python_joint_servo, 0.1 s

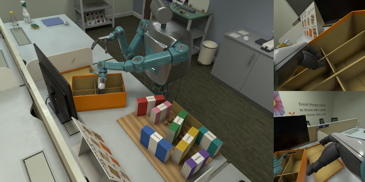R joints 27 6 -1 143 1 -101 61, 495 -222 1062, 56 45 -70, 71 -69 12, 96, tips 15 -12 123, 21 106 124, 4 106 125. L joints 80 -15 -94 32 42 -94 131, 608 49 845, 17 2 -98, -26 -96 -6, 2, tips 16 -39 125, 22 -55 126, 3 -56 125. Torso joints 295. Base. Camera 957 1132 1862, -40 -64 -65, -88 48 7
right.servo_j([0.468, 0.112, -0.020, 2.501, 0.018, -1.767, 1.061])
right.gripper.move(0.096)
right.move_thumb(0.015, -0.012, 0.123)
right.move_index(0.021, 0.106, 0.124)
right.move_middle(0.004, 0.106, 0.125)
left.servo_j([1.388, -0.263, -1.645, 0.565, 0.737, -1.636, 2.285])
left.gripper.move(0.002)
left.move_thumb(0.016, -0.039, 0.125)
left.move_index(0.022, -0.055, 0.126)
left.move_middle(0.003, -0.056, 0.125)
torso.move(0.295)
base.move(0.000, 0.000, 0.000)

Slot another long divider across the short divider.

left.servo_j([1.387, -0.263, -1.646, 0.564, 0.737, -1.635, 2.286])
left.gripper.move(0.006)
left.move_thumb(0.016, -0.037, 0.125)
left.move_index(0.022, -0.058, 0.126)
left.move_middle(0.003, -0.058, 0.126)
